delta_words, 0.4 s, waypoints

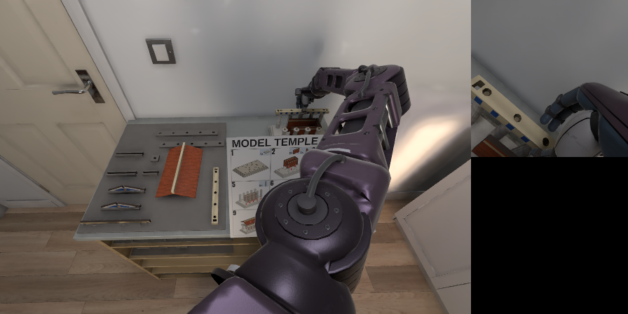R 255 497 655, 0 100 -2, -4 2 100, 28, tips 12 19 105, 20 60 106, 6 59 106, -8 34 55, -18 33 50. Base. Head -56 50. Camera 615, 0 77 64, 100 0 0

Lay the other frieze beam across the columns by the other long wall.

R right 10 up 25 near 20 cw 11 close 1t500500500i500500500m500500500l500500500 B500500500 E501500
